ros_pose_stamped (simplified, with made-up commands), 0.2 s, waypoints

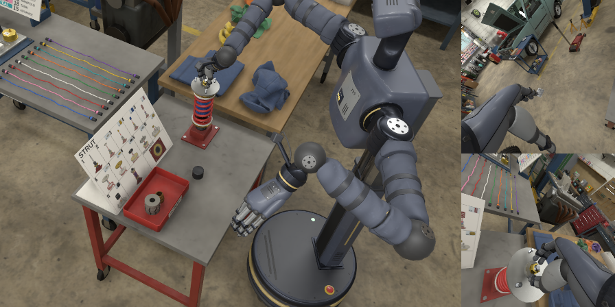R 538 -355 314, -1 0 -100, 42 -91 0, 27, tips 15 26 125, 23 68 126, 6 68 125, -10 41 66, -21 38 59. L 470 430 551, 0 0 -100, -91 -42 0, 96, tips 15 12 123, 21 -106 124, 4 -106 125, -13 -107 122, -28 -104 102. Base. Camera 694 1038 1512, -14 -64 -76, -99 8 11
right_pose: {position: {x: 0.5378, y: -0.3548, z: 0.3138}, orientation: {x: 0.976, y: 0.217, z: -0.004, w: 0.001}}
right_gripper: {position: 0.0274}
right_thumb: {thumb_x: 0.0148, thumb_y: 0.0257, thumb_z: 0.1248}
right_index: {index_x: 0.0235, index_y: 0.0682, index_z: 0.1255}
right_middle: {middle_x: 0.0064, middle_y: 0.0681, middle_z: 0.1255}
right_ring: {ring_x: -0.0097, ring_y: 0.0406, ring_z: 0.0662}
right_little: {little_x: -0.0215, little_y: 0.0385, little_z: 0.0593}
left_pose: {position: {x: 0.4697, y: 0.4297, z: 0.5512}, orientation: {x: 0.844, y: -0.537, z: 0.001, w: 0.002}}
left_gripper: {position: 0.0960}
left_thumb: {thumb_x: 0.0151, thumb_y: 0.0120, thumb_z: 0.1231}
left_index: {index_x: 0.0211, index_y: -0.1057, index_z: 0.1242}
left_middle: {middle_x: 0.0040, middle_y: -0.1062, middle_z: 0.1253}
left_ring: {ring_x: -0.0125, ring_y: -0.1069, ring_z: 0.1216}
left_little: {little_x: -0.0281, little_y: -0.1044, little_z: 0.1022}
base: {forward: 0.0000, left: 0.0000, turn_left: 0.000}

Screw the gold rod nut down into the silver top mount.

right_pose: {position: {x: 0.5385, y: -0.3551, z: 0.3142}, orientation: {x: 0.902, y: 0.431, z: -0.002, w: -0.002}}
right_thumb: {thumb_x: 0.0149, thumb_y: 0.0258, thumb_z: 0.1248}
right_index: {index_x: 0.0235, index_y: 0.0685, index_z: 0.1256}
right_middle: {middle_x: 0.0062, middle_y: 0.0684, middle_z: 0.1250}
right_ring: {ring_x: -0.0098, ring_y: 0.0406, ring_z: 0.0658}
right_little: {little_x: -0.0207, little_y: 0.0391, little_z: 0.0589}
left_pose: {position: {x: 0.4697, y: 0.4296, z: 0.5515}, orientation: {x: 0.844, y: -0.537, z: 0.001, w: 0.001}}
